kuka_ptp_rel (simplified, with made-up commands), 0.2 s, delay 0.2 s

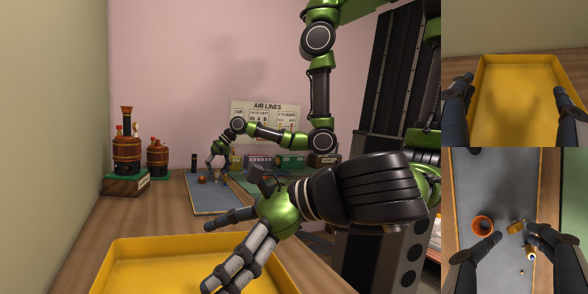R joints 31 -16 117 17 -63 136, 393 -402 71, 2 -21 -98, -99 -10 0, 40, tips 0 -29 146, 12 28 147, -12 28 147. L joints 24 -6 106 61 -85 38, 565 268 149, 81 -12 -58, -16 -99 -3, 126, tips 0 75 145, 12 -74 147, -12 -74 147. Torso joints 738. Base. Camera 640 551 361, -25 -95 -18, -97 25 6

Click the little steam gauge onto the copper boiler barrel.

R: PTP_REL {A1 0.03, A2 0.03, A3 -0.12, A4 0.02, A5 0.00, A6 -0.04}
R: GRIP(23.5)
R: SET_thumb({thumb_x 0.0, thumb_y 3.9, thumb_z 0.0})
R: SET_index({index_x 0.0, index_y -3.1, index_z 0.0})
R: SET_middle({middle_x 0.0, middle_y -3.1, middle_z 0.0})
